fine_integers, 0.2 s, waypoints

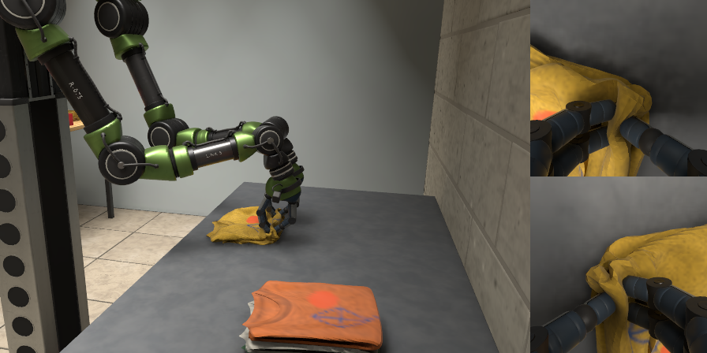R 572 -46 835, -23 4 -97, -97 5 23, 4, tips 0 -10 143, 12 11 146, -12 11 146. L 575 77 834, -23 -5 -97, 97 5 -23, 2, tips 0 9 143, 12 -10 145, -12 -10 146. Base. Camera 677 -1136 1268, -11 96 -26, 99 12 1
57214,-4636,83463,20554,-21695,-2882,361,0,-992,14342,1152,1058,14573,-1151,1101,14626,57462,7674,83430,-20529,-21792,2897,192,0,896,14320,1151,-980,14510,-1152,-1032,14566,0,0,0

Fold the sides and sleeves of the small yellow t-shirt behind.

57544,-4559,82654,20502,-21649,-2959,0,0,-235,14057,1152,358,14317,-1151,331,14326,57847,7716,82655,-20489,-21745,2991,0,0,277,14097,1151,-386,14275,-1151,-409,14324,-6,-23,-2
